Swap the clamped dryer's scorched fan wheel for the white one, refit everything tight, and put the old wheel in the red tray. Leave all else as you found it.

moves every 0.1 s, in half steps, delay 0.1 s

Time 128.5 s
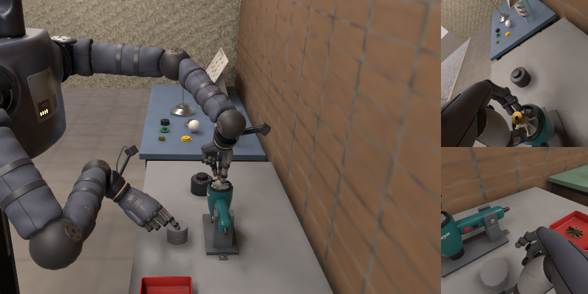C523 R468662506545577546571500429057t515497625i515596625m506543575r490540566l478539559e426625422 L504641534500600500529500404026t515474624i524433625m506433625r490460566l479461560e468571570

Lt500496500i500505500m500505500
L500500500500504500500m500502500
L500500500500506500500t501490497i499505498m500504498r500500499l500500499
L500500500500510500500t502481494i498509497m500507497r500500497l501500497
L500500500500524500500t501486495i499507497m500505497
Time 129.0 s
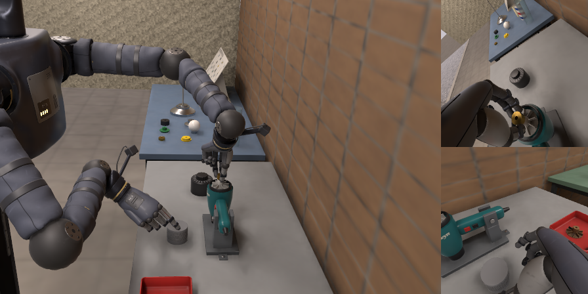C523 R468662506545577545571500429057t515497625i515596625m506543575r490540566l478539559e426625422 L504641534500600500526500403014t515468624i524437625m506439624r491460565l479461559e468570571

L500498500500544500500t501484495i499509497m500505498r500500497l501499497
L500498502500572500500t502481493i498511496m499507497r499500497l501500497
L500498502500594500500t502480492i498512496m499508496l500500498e496466545
L500498502500606500500t502478491i498513496m500509496r500500497l500500498
L500498502500610500500t503475489i498514495m500510495l500500498e486460569
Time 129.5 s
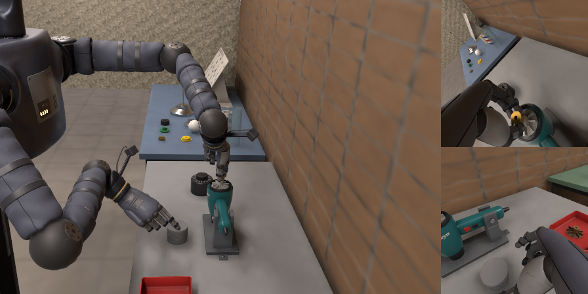C523 R468662506545577546571500429057t515497625i515596625m506543575r490540566l478539559e426625422 L504642534500600500466500406012t515466623i524438625m505440624r490460560l479461555e467564580

L502498500500612500500t503472487i498515494m500511494r500499497l500499498
L502498500500612500500t503471486i497516494m500512494l500499498e475466582
L502498500498610500500
L504498498498610500500r500499499l500499499e465480583
L502498498500612500500t503472488i498515495m499511495
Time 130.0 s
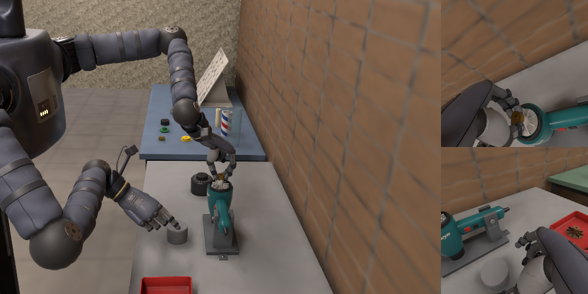C523 R468662506545577546571500430057t515497625i515596625m506543575r490540566l478539559e427625422 L504642534499600500402499480012t515466623i524438625m506440624r490459557l478460552e460557601

L502498498500610500500t503478491i498511496m499508496r500499499l500499499e465480561
L502498496498588500500t503475490i498513496m499510496r499499499
L502498496498562500500t503472488i497514495m500511495
L500500496498548500500t504470486i497515494m500512494r500499500e494476501
L499500494498546500500e500458480
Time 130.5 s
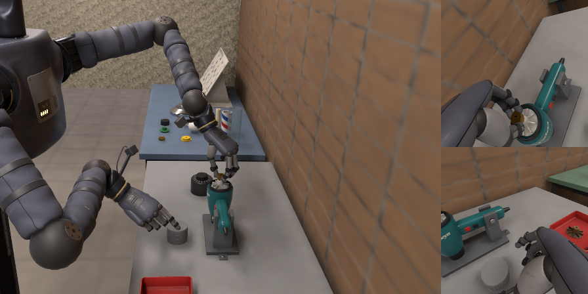C523 R468662506545577545571500429057t515497625i515596625m506543575r490540566l478539559e426625422 L504642535500600501417499556011t515466623i524439625m506441624r490458556l478458551e454551610

L497500494500544500500
L500498496500540500500m500511495e504476480
L499498494500536500500
L499500494500534500500e497554532
L499500494500534502500
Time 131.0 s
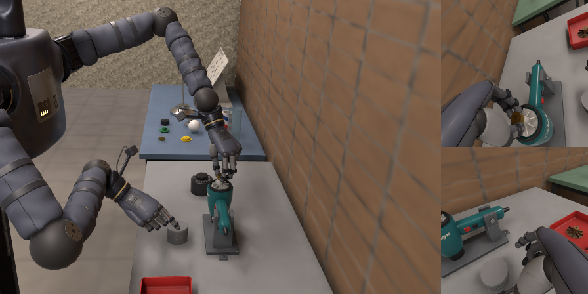C523 R468662506545577546571500429057t515497625i515596625m506543575r490540566l478539559e426625422 L504642535501600501443500582012t515466623i523439625m506441624r490457556l478458551e454550610

L497498494498534502500e495574533
L497498494498534502500
L497500494500538502500
L497500494500556502500
L497498494500574502500
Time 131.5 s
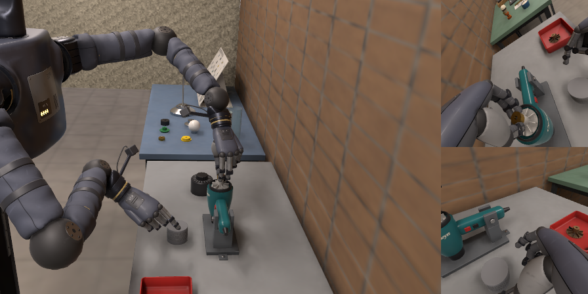C523 R468662506545577545571500429057t515497625i515596625m506543575r490540566l478539559e426625422 L505642535501600501474499596012t516466623i523439625m506441624r490457556l478458551e454566614

L497498494500588502500t502470486
L496500494500600502500e538536431
L496500494498608502500
L496498494500612502500e541518396
L496500494500614502500
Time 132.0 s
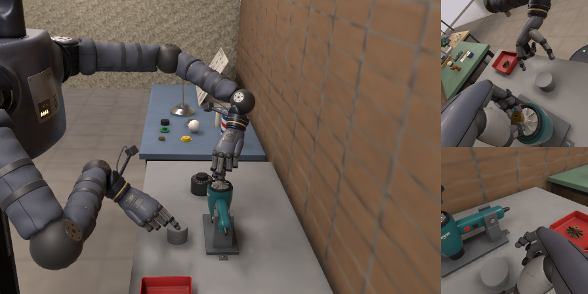C523 R468662506545577545571500429057t515497625i515596625m506543575r490540566l478539559e426625422 L505642535502600500556499583011t516466623i523438625m506441624r490457556l478458551e462575596

L494500497502614504500e530504379
L494498497502614502500
L494500497502614502500
L494498499502604502500e507490421
L494498499504584502500
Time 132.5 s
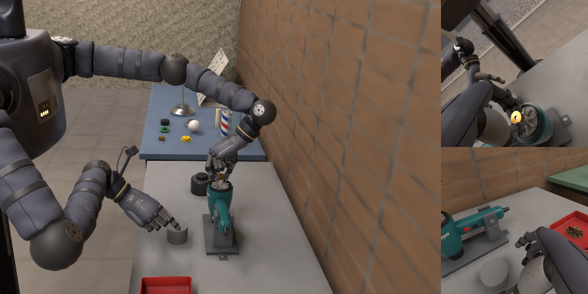C523 R468662506545577545571500429057t515497625i515596625m506543575r490540566l478539559e427625422 L505642534501600499600499494011t516466623i523438625m506441624r490457556l478458551e467575571

L494498499504556502500
L496498500502528502500t501474489i498514495m499509496
Lt501470486i498515494m499511495
hold
hold
